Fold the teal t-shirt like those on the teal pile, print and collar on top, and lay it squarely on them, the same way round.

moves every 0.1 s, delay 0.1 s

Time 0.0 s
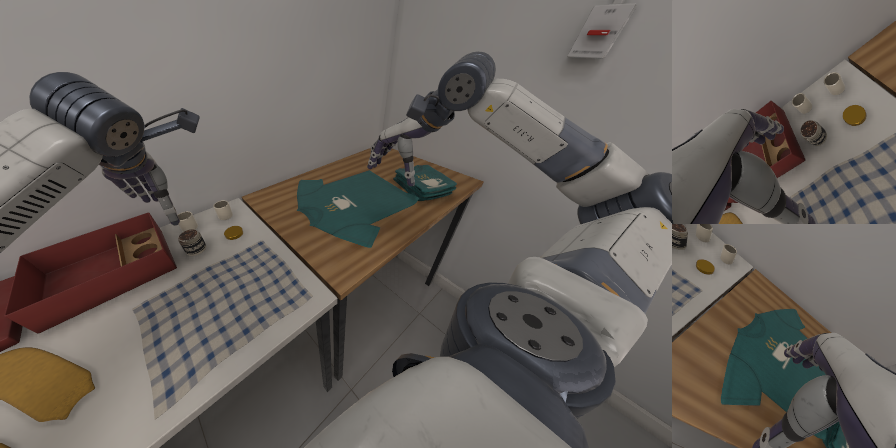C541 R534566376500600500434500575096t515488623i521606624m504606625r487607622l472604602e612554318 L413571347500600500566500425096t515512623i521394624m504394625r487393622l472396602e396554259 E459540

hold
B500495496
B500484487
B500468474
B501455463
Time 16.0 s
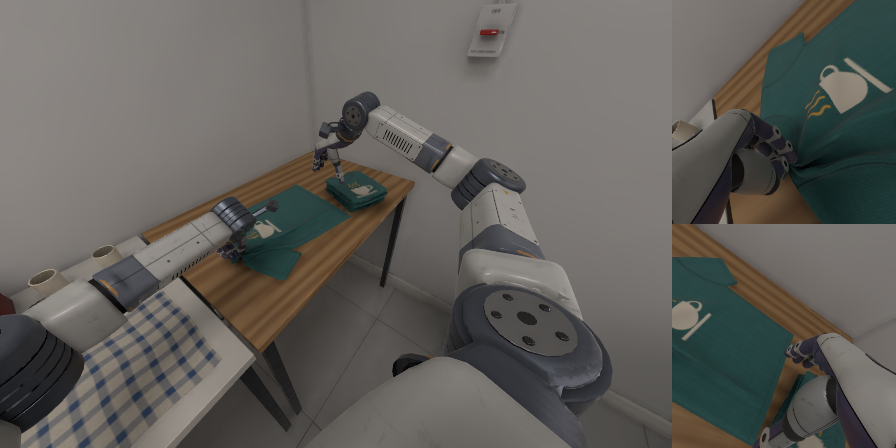C541 R495586412500600500429500571096t515488623i521606624m504606625r487607622l472604602e576562350 L431624364500600500571500430000t515444617i522444625m503446623r488447622l472445610e413570270 E459540

L487495482t503481488r500501500l500501500
L487497482i492515493
L487497483m501508496
L487498484i495518492
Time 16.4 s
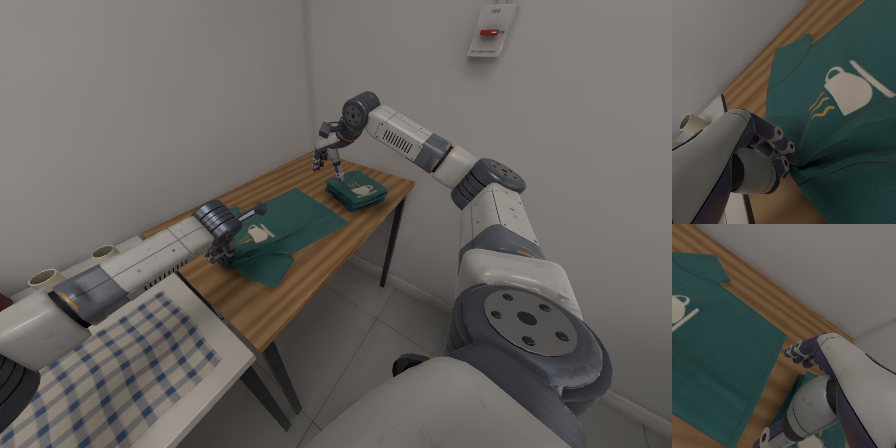C541 R495586412500600500429500571096t515488623i521606624m504606625r487607622l472604602e576562350 L426622357500600500571500430000t516443617i525446624m503446624r488448622l472446610e405570265 E459540

L489498486i499519491
L491499488i499519491
L494500492e492497493
L498500496
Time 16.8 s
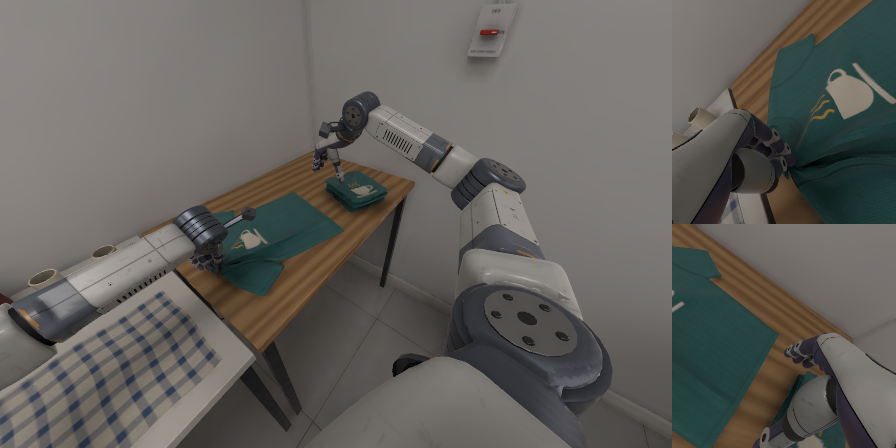C541 R495586412500600500429500571096t515488623i521606624m504606625r487607622l472604602e576562350 L422621351500600500571500430000t513442617i520446624m502446624r488449622l472447610e399570260 E459540

hold
hold
hold
hold
R499505499t500504501i500498501m500499500r500497500l500498501
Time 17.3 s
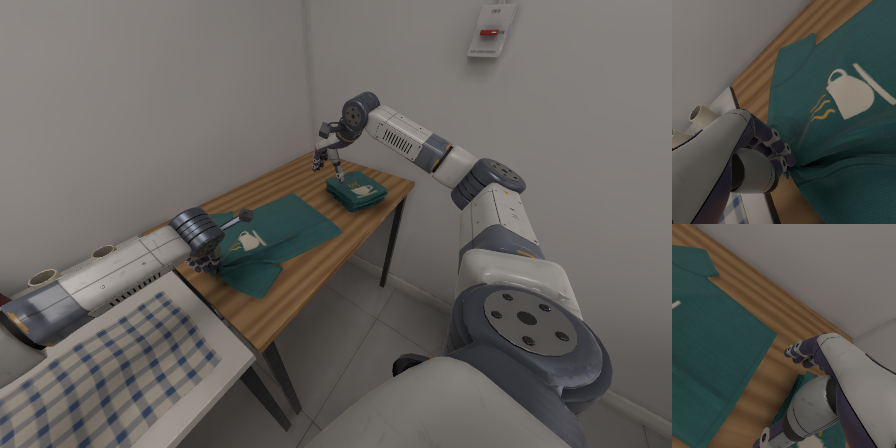C541 R495586412500600500429500571096t515488623i521606624m504606625r487607622l472604602e576562350 L421622350500600500571500430000t513442617i521446624m502446624r488449622l472447610e398569259 E459540

R499510498t500515503i500493502m500496500r500494500l500496502
R499515498500501500500t500504501i500496501m500495500r500495500l500497502
R498517498t500504500i500494500m500495500r500495500
R497520497500501500500m500495500r500496500
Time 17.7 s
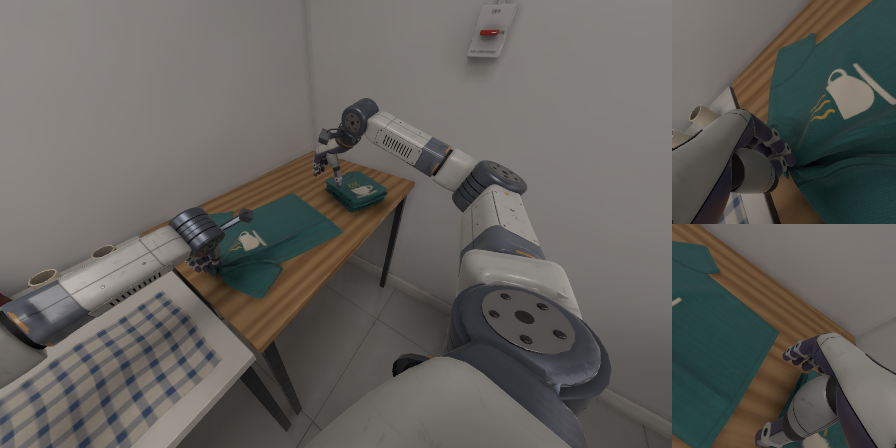C541 R494590412500600500430500571090t515496625i521600626m504602625r488601622l472601604e577563349 L421622350500600500571500430000t513442617i521446624m502446624r488449622l472447610e398569259 E459540

R497521497500501500500t500503500i500496500m500495500r500495500l500497501
R498522497500502500500t500504500i500496500m500495500r500495500l500497502
R498523497t500504500i500495500m500495500r500495500l500493503
R498524496500501500500t500504500i500495500m500495500r500495500l500494503
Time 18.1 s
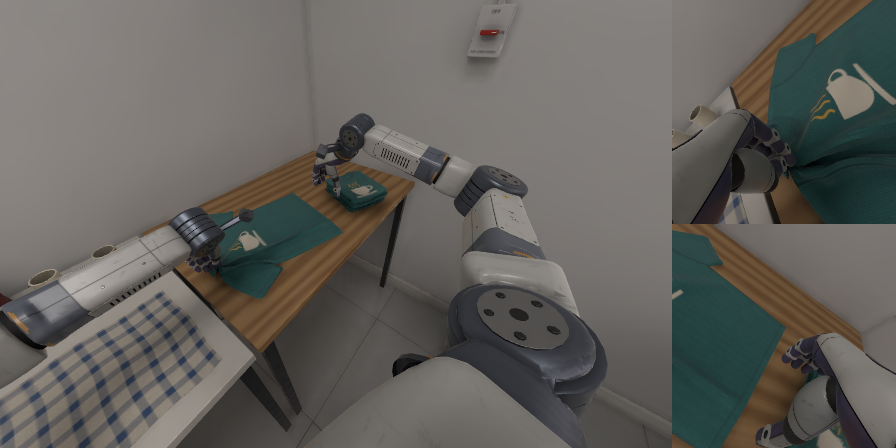C541 R493599411500600500431500572081t515499625i521594625m504596625r488595622l472598605e578565349 L421622350500600500571500430000t513442617i521446624m502446624r488449622l472447610e398569259 E459540

R497525497500501500500t500504500i500495500m500495500r500495500l501494503
R497525497500502500500t500504500i500495500m500495500r500495500l501495502
R497526497i500495500m500495500r500495500l500493501
R497525496500501500500t500503500i500495500m500495500r500495500l500495501
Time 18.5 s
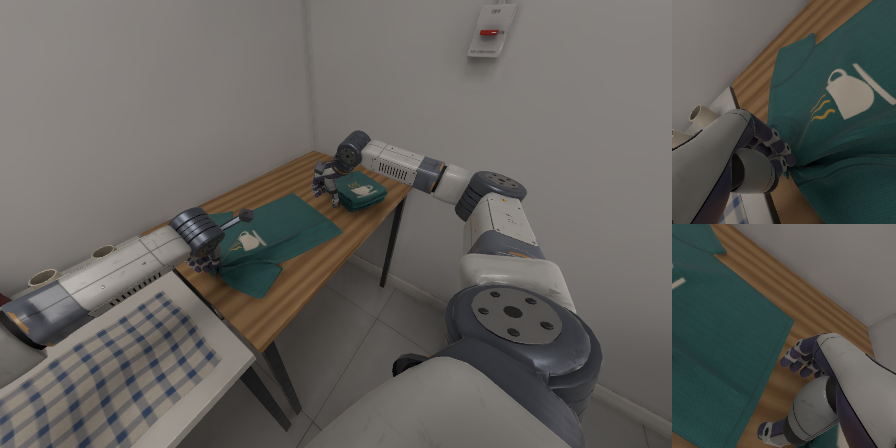C541 R492609409500600500433500574070t515504625i521588625m504590625r488589622l473591609e579568348 L421622350500600500571500430000t513442617i521446624m502446624r488449622l472447610e398569259 E459540

R498524496500501500500t500509500i500495500m500495500r500495500l500495500
R497523497500502500500t500504500i500495500m500495500r500495500l500497500
R497522497t500508500i500495500m500495500r500495500l500496500
R497520497500501500500t500503500i500495500m500495500r500495500l500496500
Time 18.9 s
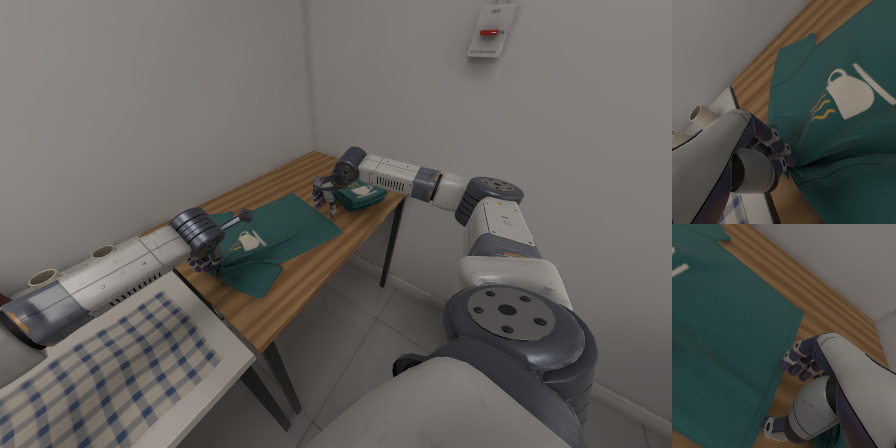C541 R491618408500600500434500575058t515510625i521582625m504584625r488583622l473584609e579570348 L421622350500600500571500430000t513442617i521446624m502446624r488449622l472447610e398569259 E459540

R498519497t500509500i500495500m500495500r500495500l500496500
R499516498500501500500t500503500i500495500m500495500r500495500l500496500
R499514498t500504500i500496500m500495500r500496500l500496500
R499511499t500502500i500498500m500499500
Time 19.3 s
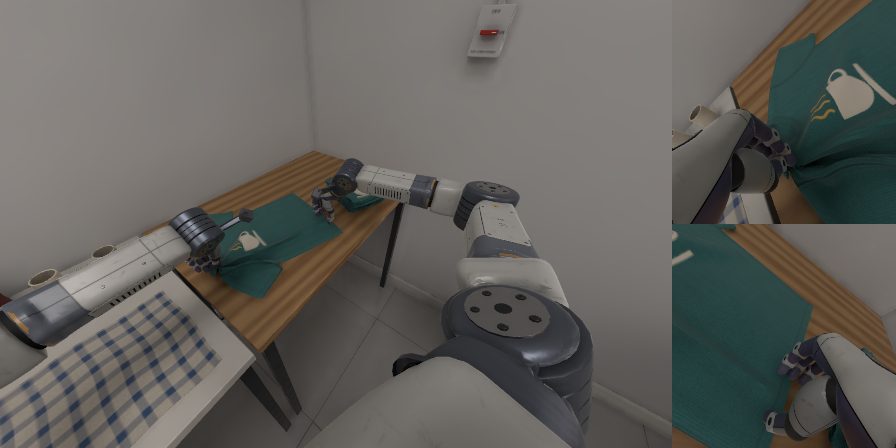C541 R490625407500600500435500576045t515517625i521576625m504578625r488577622l473579609e578572347 L421622350500600500571500430000t513442617i521446624m502446624r488449622l472447610e398569259 E459540

R499511499t501516497i500492499m500496499
R500509500t500506499i500496500m500498500
R500507500t501515497i500492499m500494499
R500505500t499493501i500504500m500500501
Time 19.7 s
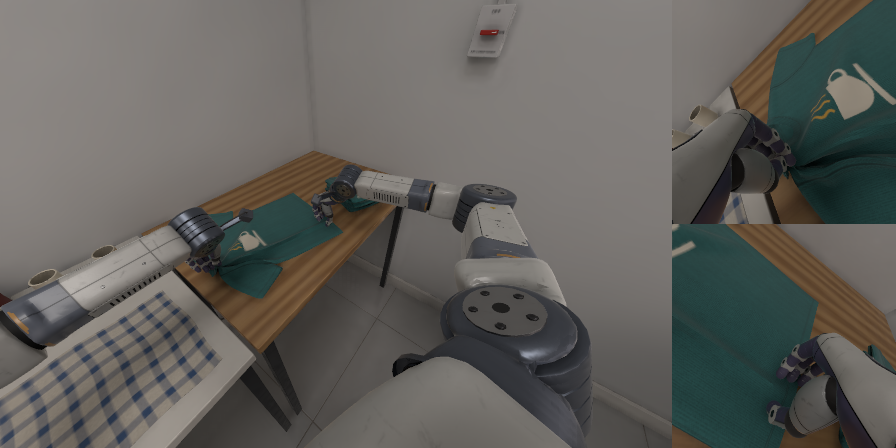C541 R490629407500600500435500576030t516527623i521570625m504574625r488575622l473577609e578574347 L421622350500600500571500430000t513442617i521446624m502446624r488449622l472447610e398569259 E459540

R500504500
hold
R500502500t500495501i500503501
Rt500496500
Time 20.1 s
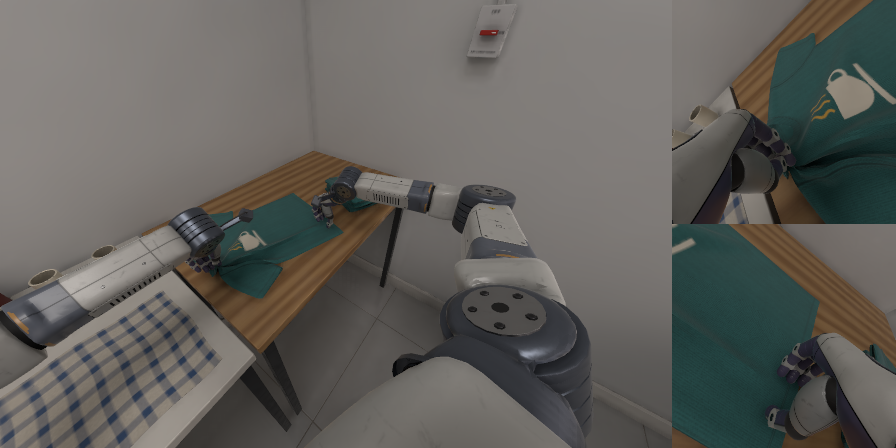C541 R490630407500600500435500576037t515521624i521573625m504573625r488575622l473577609e578574348 L421622350500600500571500430000t513442617i521446624m502446624r488449622l472447610e398569259 E459540

Rm500502500
Ri500502500
Rt500497501m499503500
Rt500498501i501502500
Rt500502500i500498500m499500500r500493500l500494500
R501503500t501510498i500494499m500497499
Rt501516496i500491498m501495499l500495500
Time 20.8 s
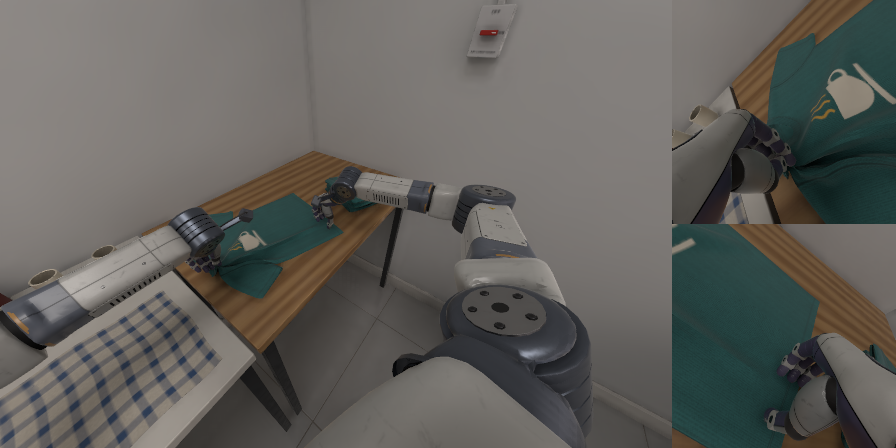C541 R490630407500600500435500576040t515519625i521573625m503575625r488574622l473575609e578574348 L421622350500600500571500430000t513442617i521446624m502446624r488449622l472447610e398569259 E459540

Rt501516496i500491498m501495499r500497500l500497500
R500502500t501511498m500496500r500498500
Rt501506499i500495500m500496500r500497500l500497500
Rt500504500i500496500m500497500r500497500l500497500
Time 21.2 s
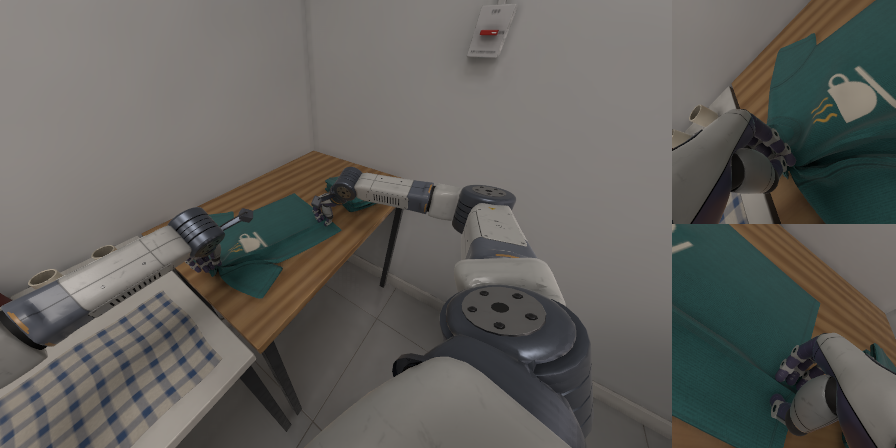C541 R490631407500600500435500576016t516536621i521564623m504569624r488567622l472570609e578574347 L421622350500600500571500430000t513442617i521446624m502446624r488449622l472447610e398569259 E459540

Rt500504499i500495499m500496500r500496500l500496500
Rt500504499i500495499m500496500r500496500l500496500
Rt500504499l500496500
Ri500497500m500497500r500497500l500497500
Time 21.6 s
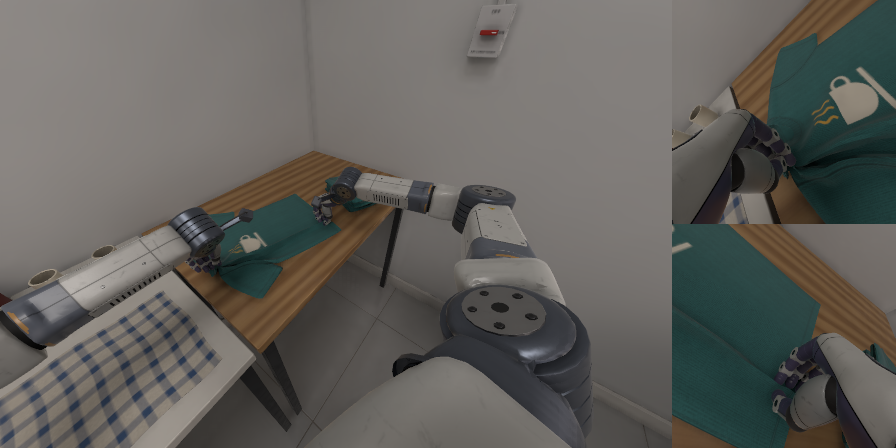C541 R490631407500600500435500576007t516540620i521560623m504564623r488563622l472565609e578574347 L421622350500600500571500430000t513442617i521446624m502446624r488449622l472447610e398569259 E459540

Rt500503500i500497500l500497500
Rt500503500i500497500m500498501r500498500
Rt500504499i500496499m500498500r500498500l500498500
Rt500505499i499495499m500497500r500497500l500497500
hold
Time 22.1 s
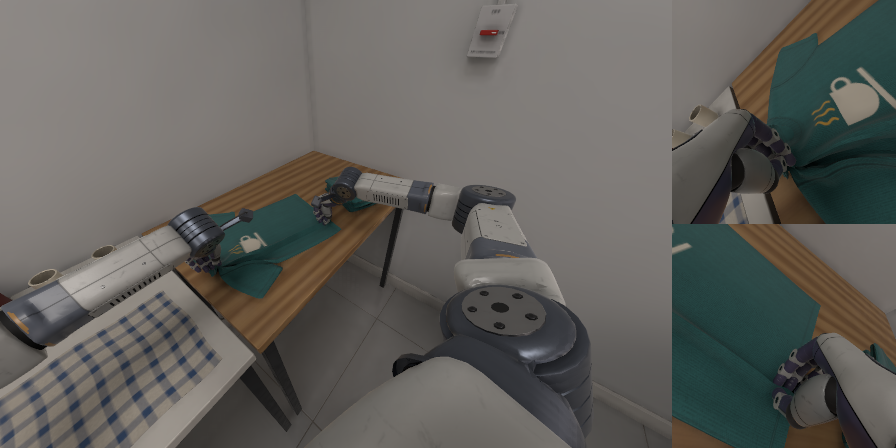C541 R490631407500600500435500576002t517542621i521558624m504560624r488559622l472561609e578574347 L421622350500600500571500430000t513442617i521446624m502446624r488449622l472447610e398569259 E459540

Rm500497500r500498500
Rt500506498i500494499m500497500r500498500l500498500
hold
Rt500507498i500493498r500498500l500498500
Rm500497499r500498500
Rt500508497i500493497l500498500
Rr500498500
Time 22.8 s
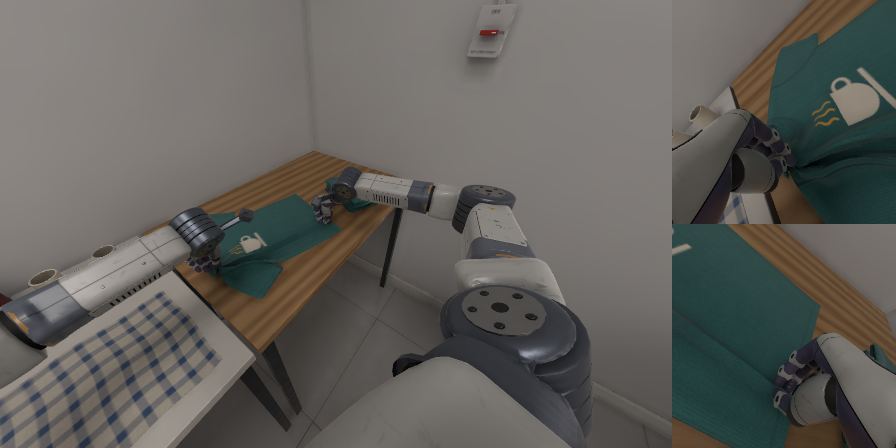C541 R490631407500600500435500576000t516542622i521557625m504557624r488554622l472556609e578574348 L421622350500600500571500430000t513442617i521446624m502446624r488449622l472447610e398569259 E459540

Rt500509497i500492498
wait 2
Ri499491497m500497499l500499500
Rt500510496r500499500
hold
R500500500m500497499
R501496501 L500499500500501500500
